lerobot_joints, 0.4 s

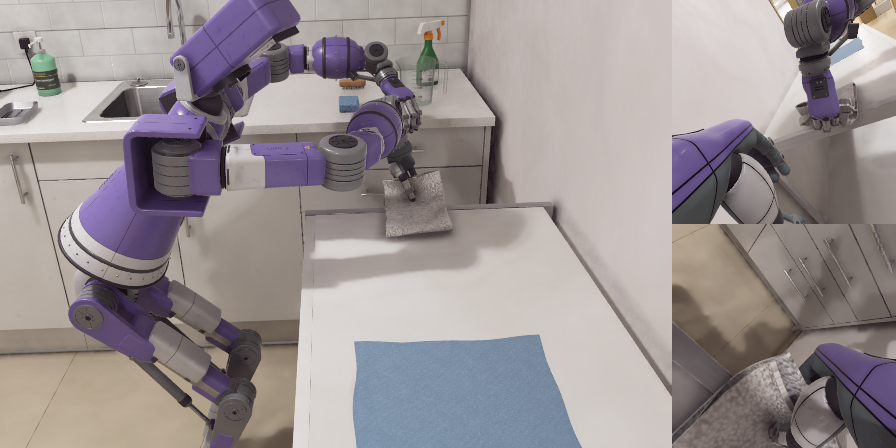R joints 118 -3 -85 72 66 -84 -23, 560 102 25, 35 -54 -77, 9 83 -55, 10, tips 15 34 123, 21 59 124, 4 60 124, -13 60 122. L joints 144 69 -114 71 -33 67 107, 559 360 113, 12 -23 -97, -46 85 -26, 45, tips 15 -17 125, 21 -77 126, 4 -77 125, -12 -77 121. Torso joints 338. Camera 376 -1399 712, 0 89 -45, 100 -2 -3
{"right_j1.pos": 118.2, "right_j2.pos": -2.9, "right_j3.pos": -85.0, "right_j4.pos": 71.9, "right_j5.pos": 66.5, "right_j6.pos": -84.3, "right_j7.pos": -23.2, "right_grip.pos": 11, "right_thumb_x.pos": 15.4, "right_thumb_y.pos": 33.7, "right_thumb_z.pos": 123.2, "right_index_x.pos": 20.5, "right_index_y.pos": 58.6, "right_index_z.pos": 124.1, "right_middle_x.pos": 3.7, "right_middle_y.pos": 59.8, "right_middle_z.pos": 123.8, "right_ring_x.pos": -13.2, "right_ring_y.pos": 59.6, "right_ring_z.pos": 122.1, "left_j1.pos": 143.6, "left_j2.pos": 69.0, "left_j3.pos": -114.2, "left_j4.pos": 71.2, "left_j5.pos": -32.7, "left_j6.pos": 66.6, "left_j7.pos": 107.1, "left_grip.pos": 47, "left_thumb_x.pos": 15.2, "left_thumb_y.pos": -16.7, "left_thumb_z.pos": 124.5, "left_index_x.pos": 20.8, "left_index_y.pos": -77.0, "left_index_z.pos": 125.6, "left_middle_x.pos": 3.8, "left_middle_y.pos": -77.2, "left_middle_z.pos": 125.4, "left_ring_x.pos": -12.3, "left_ring_y.pos": -77.5, "left_ring_z.pos": 121.5, "t1.pos": 338.3}

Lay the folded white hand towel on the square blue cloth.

{"right_j1.pos": 119.2, "right_j2.pos": -2.5, "right_j3.pos": -84.1, "right_j4.pos": 72.6, "right_j5.pos": 67.2, "right_j6.pos": -85.4, "right_j7.pos": -23.4, "right_grip.pos": 0, "right_thumb_x.pos": 17.4, "right_thumb_y.pos": 50.5, "right_thumb_z.pos": 117.2, "right_index_x.pos": 20.5, "right_index_y.pos": 50.6, "right_index_z.pos": 121.1, "right_middle_x.pos": 3.8, "right_middle_y.pos": 57.1, "right_middle_z.pos": 122.8, "right_ring_x.pos": -12.9, "right_ring_y.pos": 56.9, "right_ring_z.pos": 121.2, "left_j1.pos": 143.6, "left_j2.pos": 69.0, "left_j3.pos": -114.2, "left_j4.pos": 71.3, "left_j5.pos": -32.8, "left_j6.pos": 66.6, "left_j7.pos": 107.2, "left_grip.pos": 48, "left_thumb_x.pos": 15.2, "left_thumb_y.pos": -16.3, "left_thumb_z.pos": 124.5, "left_index_x.pos": 20.8, "left_index_y.pos": -76.3, "left_index_z.pos": 125.6, "left_middle_x.pos": 3.8, "left_middle_y.pos": -77.1, "left_middle_z.pos": 125.4, "left_ring_x.pos": -12.3, "left_ring_y.pos": -77.3, "left_ring_z.pos": 121.4, "t1.pos": 338.3}
